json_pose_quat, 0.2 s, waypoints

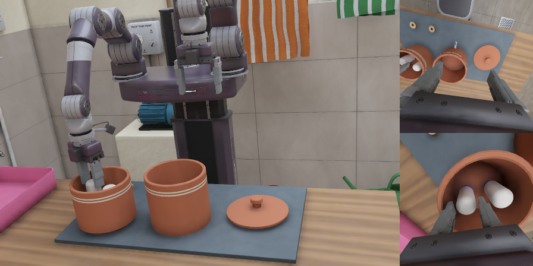R 522 -127 133, -1 0 -100, 36 93 0, 49. L 391 187 359, 1 0 -100, 0 100 0, 94. Base. Camera 1516 558 663, -89 -31 -34, -28 95 -11
{"right": {"position": [0.522, -0.127, 0.133], "rotation": [0.004, -0.183, -0.983, 0.000], "gripper": 0.049}, "left": {"position": [0.391, 0.187, 0.359], "rotation": [0.003, 0.000, 1.000, -0.001], "gripper": 0.094}, "base": [0.000, 0.000, 0.000]}

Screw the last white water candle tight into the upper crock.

{"right": {"position": [0.521, -0.127, 0.133], "rotation": [0.004, 0.261, -0.965, -0.002], "gripper": 0.048}, "left": {"position": [0.390, 0.187, 0.359], "rotation": [0.000, 0.000, 1.000, 0.000]}}
